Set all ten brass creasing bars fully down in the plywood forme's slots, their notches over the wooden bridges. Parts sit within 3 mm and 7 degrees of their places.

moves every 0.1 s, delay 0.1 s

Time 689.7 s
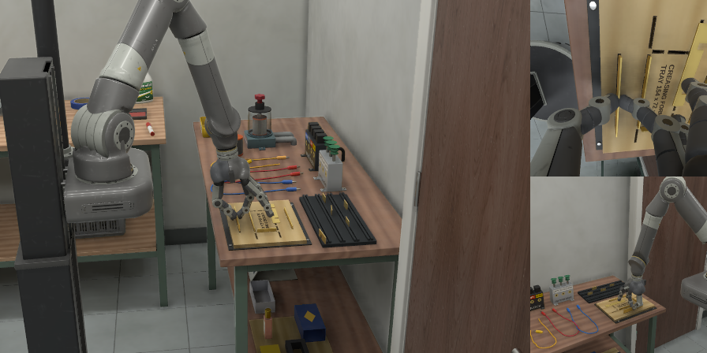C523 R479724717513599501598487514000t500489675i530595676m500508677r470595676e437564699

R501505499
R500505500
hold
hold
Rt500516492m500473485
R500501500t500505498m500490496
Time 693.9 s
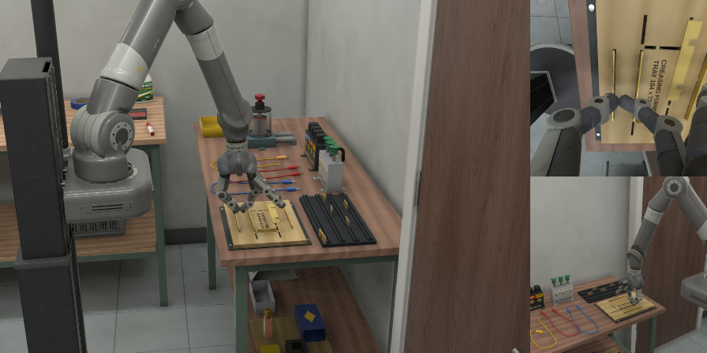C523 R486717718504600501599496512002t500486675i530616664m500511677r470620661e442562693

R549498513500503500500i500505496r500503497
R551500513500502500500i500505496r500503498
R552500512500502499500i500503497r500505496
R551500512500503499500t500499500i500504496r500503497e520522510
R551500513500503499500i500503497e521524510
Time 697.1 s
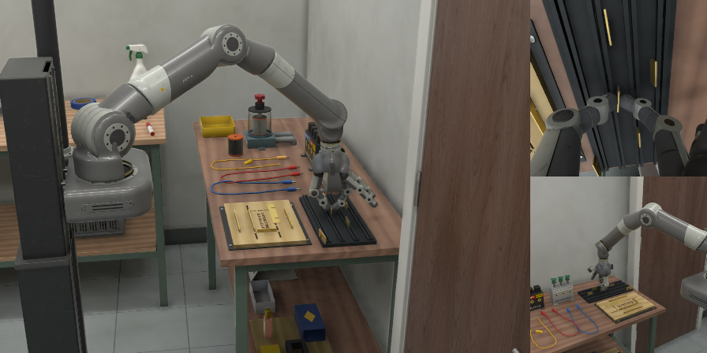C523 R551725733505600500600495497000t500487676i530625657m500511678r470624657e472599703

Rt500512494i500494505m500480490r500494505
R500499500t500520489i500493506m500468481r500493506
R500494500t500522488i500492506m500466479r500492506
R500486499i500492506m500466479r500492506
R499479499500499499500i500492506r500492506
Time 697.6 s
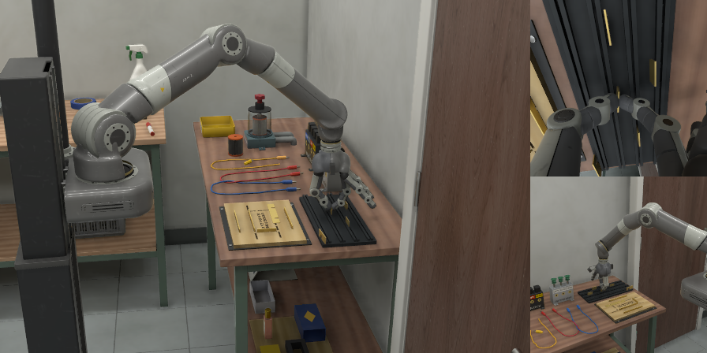C523 R551723733505600500600495497000t500489675i530617663m500508677r470617663e472597702

R493478494500498499500i500492505r500492505
R482482484500497499500i500492505r500492505
R473488474500497499500t500521489i500492505r500492505
R465494467500497499500i500492505r500492505
R462499464500496499500i500492505r500492505
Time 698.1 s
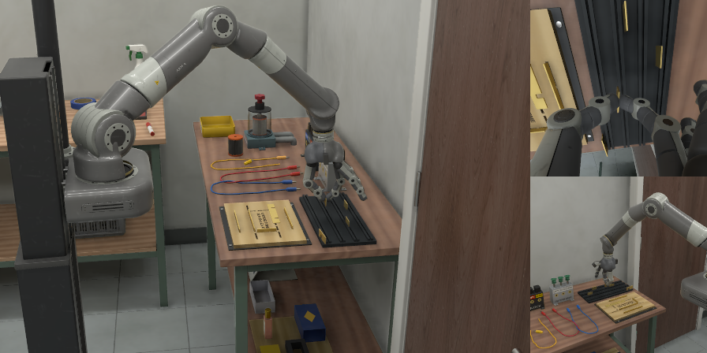C523 R542714725508600501600492502000t500489675i530605671m500508677r470605671e464580697

R461500464500496499500i500492504r500493504
R462500464499497499500
R461500464499497499500
R464502467500496499500i500497501
R468507470500496499500
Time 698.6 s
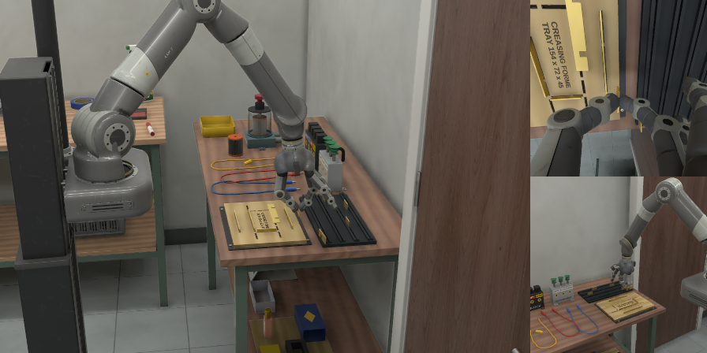C523 R520714706511599502599489509000t500489675i530596676m500508677r470597676e455565686

R476513477499497500500
R486518487499497500500
R494519494
R498515497
R499508499
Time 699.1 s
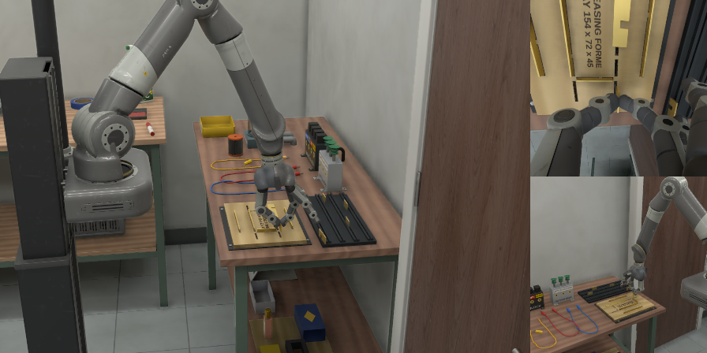C523 R511722697512599502598488514000t500489675i530594676m500508677r470597676e458566684

R500503500
hold
hold
hold
R500501500
R500502501
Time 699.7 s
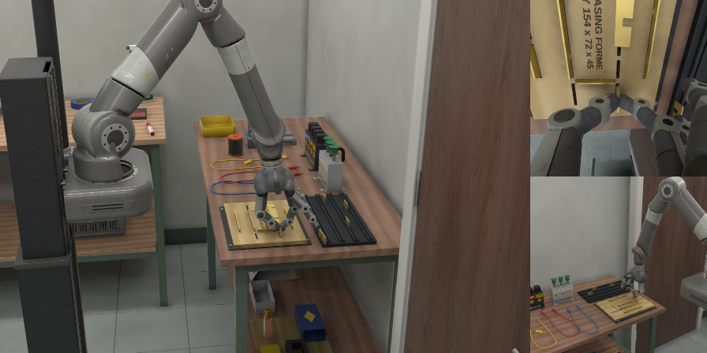C523 R510724697512599502598488514000t500489675i530594676m500508677r470597676e459567684

R500503501
R500504500501500499500
R500505500
R499505500
R500505500
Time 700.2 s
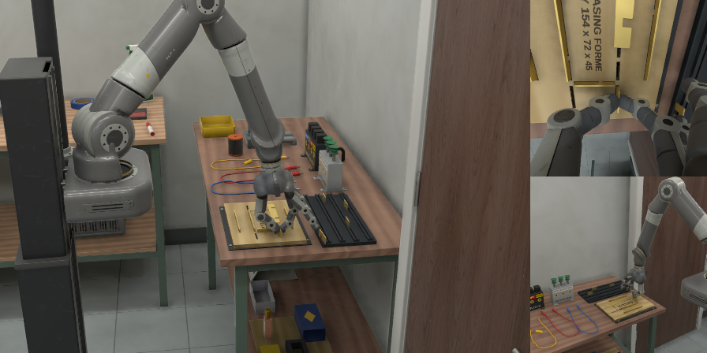C523 R511725697513599502598487514000t500490674i530594676m500508677r470597676e460568684

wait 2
Rt500511495m500481491
R500502500t500499500m500499500
R500500499t500498500m500501500
R499498499t500498500m500502500
R499495500t500498500
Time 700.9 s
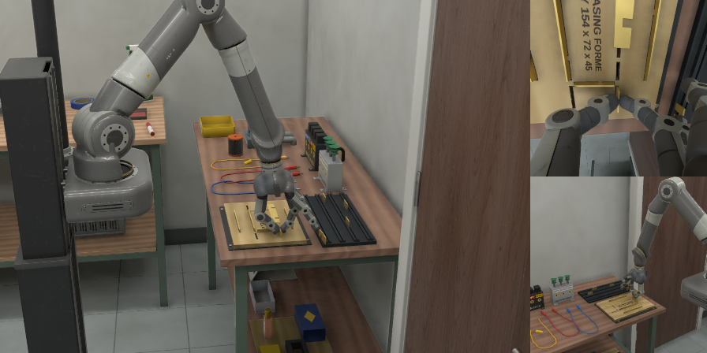C523 R511725697513599502598487514001t500487675i530594676m500511678r470597676e460567684

R500493500499500501500
R501493500499500505500
R502494500499499509500i500511494m500502500r500510494
R503497499499499507500t500499500i500520489m500503500r500516490
Rt500498501i500520489r500516490
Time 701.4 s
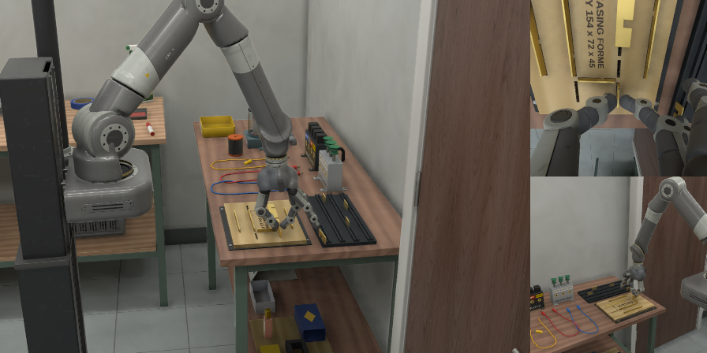C523 R511722697504600501599496515003t500486675i530603672m500512677r470605671e460567683

Ri500515490r500516489
Rt500498501i500512491r500512491
Rt500503501i500510492m500497501r500510492
Rt500504500
Rt500505500m500496500
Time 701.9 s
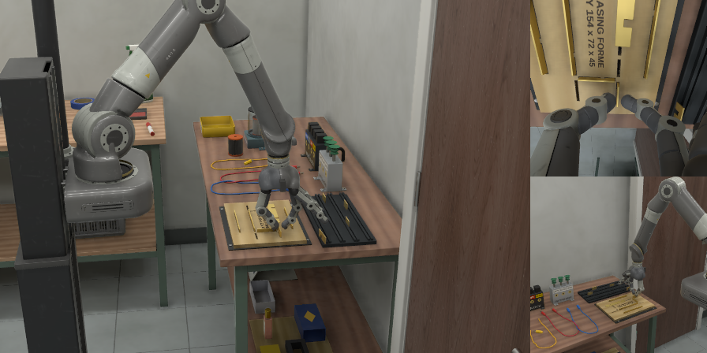C523 R511722697504600501599496515003t500486676i530624657m500512678r470623658e460567683

Rt500505500m500494500
Rt500505498i500499501m500491496r500499501
R500502500t500513494i500495504m500478490r500493505
R500504500t500517492i500491508m500474486r500493506
R499507500t500510496m500484493r500492506
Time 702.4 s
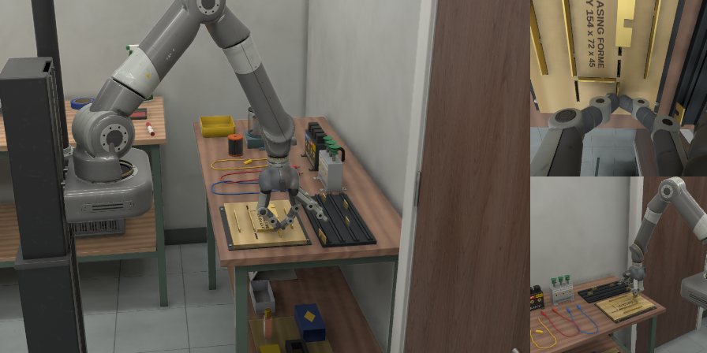C523 R511723697504600501599496515000t500491675i530620661m500506677r470619661e461568683

R498509500t500503499i500492506m500496498r500492506
R498512499t500502499i500492506r500492506
R498516499i500497502r500492505
R498517499m500495499r500498501
R498515499i500503497r500503498
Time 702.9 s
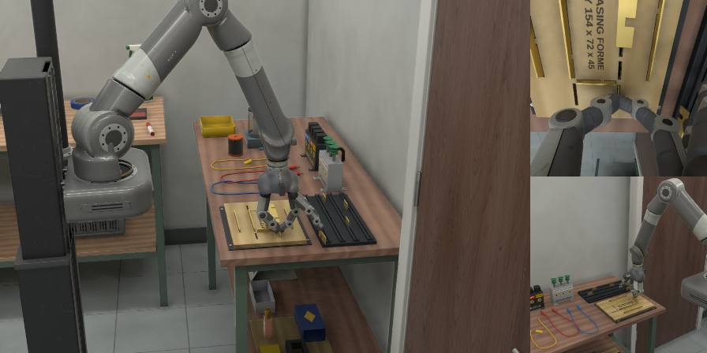C523 R511726697504600501599496515000t500492674i530612667m500506676r470609669e463570683

R498513499r500505497
Rr500505497
hold
Rt500503500i500502499r500502498
hold
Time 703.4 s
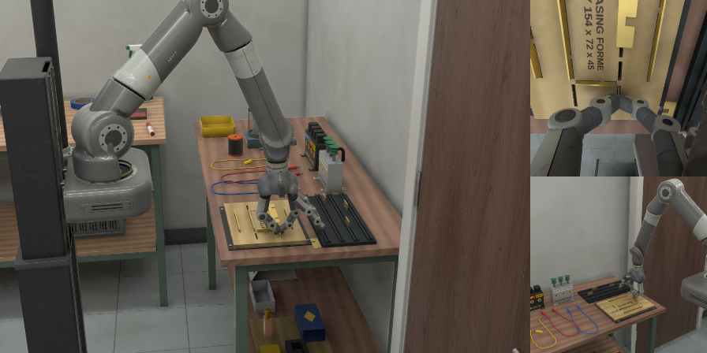C523 R511726697505600501599495515000t500491674i530615665m500506675r470615665e463570683

R498511499t500502500m500496500r500501499
R498503499t500501500i500499501m500499500r500501500
R498495499t500499500i500498501m500501500r500500501
R499485500t500497500m500502499
R499476502t500492501i500502498m500506500r500501499
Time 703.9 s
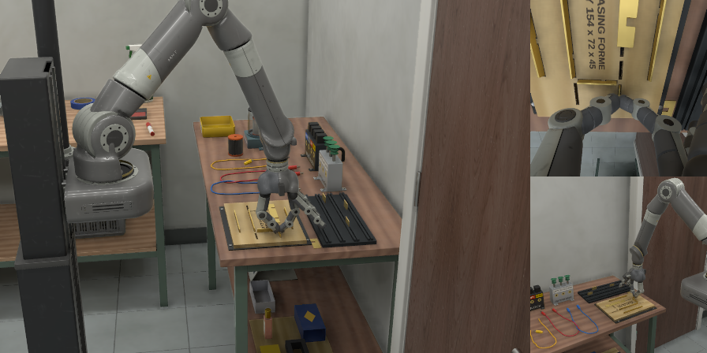C523 R510723697504600501599496515000t500490674i530614665m500509676r470616664e460568683

R498474513t500491501i500507495m500507501r500505496
R498477526t500492501i500508494m500507501
R497485539i500506495m500505501r500508493
R496494547500500499500t500497501i500504497m500503501r500505496e486506526
R496499547r500504496
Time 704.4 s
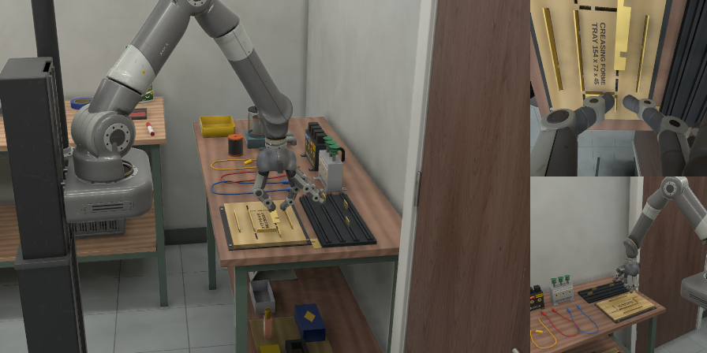C523 R509712713504600501599495515012t500481675i530623659m500517677r470622660e451565689

R496500542
R498500533
R498501526m500501500
R498501519
R499500512500500499500
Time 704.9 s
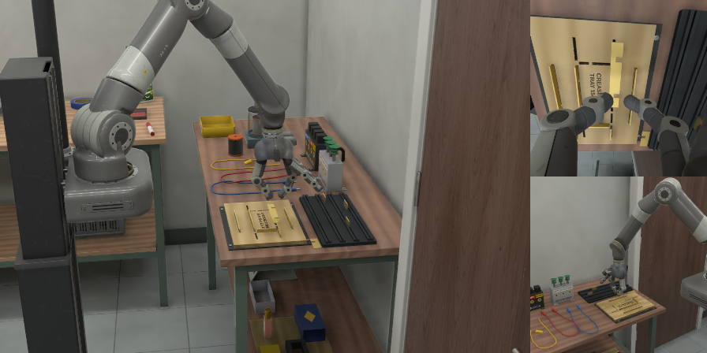C523 R508713731505600501599495515014t500480676i530624657m500518678r470624657e448569698

hold
R500500501
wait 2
Rt500499500
Rt500489504m500510504
Rt500470507m500534507
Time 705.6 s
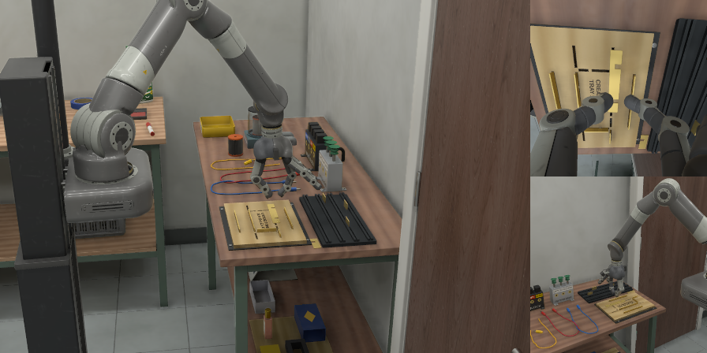C523 R508713732506600501599494515018t500478677i530624657m500520679r470625657e448569699

Rt500443504m500551504
Rt500438497m500560496
Rm500543493
hold
Rt500488495
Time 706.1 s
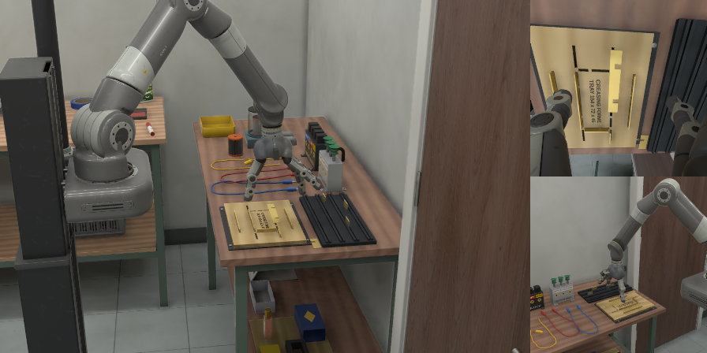C523 R508713732506600501599494515147t500415679i530624657m500586680r470625657e448569699

hold
Rt500501499m500496500
R500502500501500495500t500510500m500488500
R500505500502500491500t500511500m500488500
R499507500502500489500t500511499m500489499
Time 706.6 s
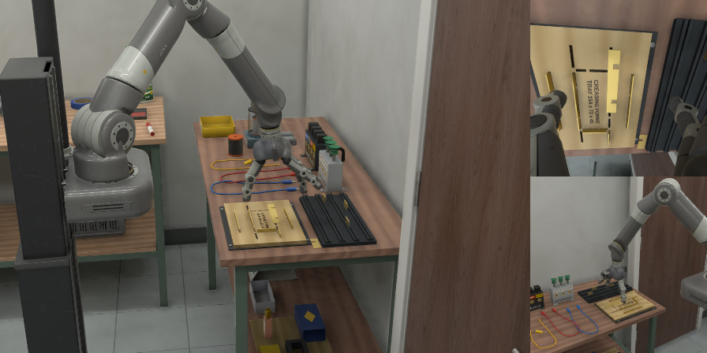C523 R508713732510599502598489515143t500415677i530624657m500581679r470625657e447569699

R500507500502500489500t500508499m500489499
Rt500507500m500489500
R500501500500500498500t500506500m500488500
R501500499t500507500m500487500
Rt500507499m500488500
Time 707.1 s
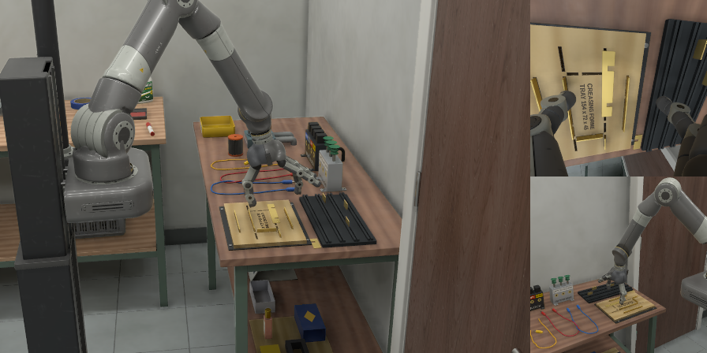C523 R509716732522597504596478514111t500428676i530624657m500562678r470625657e441568702

Rt500508499m500488500
Rt500508500m500488499
Rt500509500m500488494
Rt500510500m500488489
Rt500510500m500487484
